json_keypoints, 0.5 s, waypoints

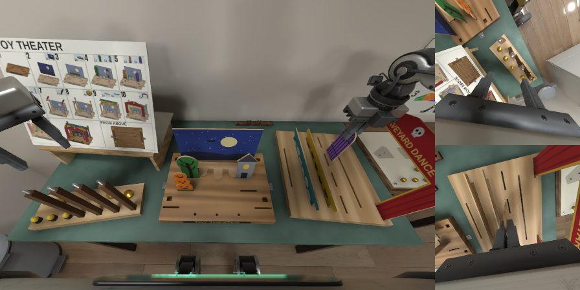R 441 -404 163, 0 0 -100, -6 -100 0, 3. L 289 330 286, 0 0 -100, -71 70 0, 60. Base. Head 0 52. Camera 115 0 531, 61 0 -79, 0 -100 0
{"right": {"points": [441.1, -403.3, 282.7, 441.4, -392.0, 162.7, 440.0, -415.2, 162.8]}, "left": {"points": [289.6, 330.1, 405.9, 261.3, 358.3, 286.0, 317.7, 302.3, 285.8]}, "base": [0.0, 0.0, 0.000], "head": [0.001, 0.909]}

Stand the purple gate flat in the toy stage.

{"right": {"points": [401.6, -305.7, 322.8, 396.4, -296.6, 202.9, 405.4, -314.4, 202.8]}, "left": {"points": [289.5, 330.2, 405.7, 261.1, 358.4, 285.8, 317.6, 302.3, 285.6]}, "base": [0.0, 0.1, 0.000], "head": [0.001, 0.908]}
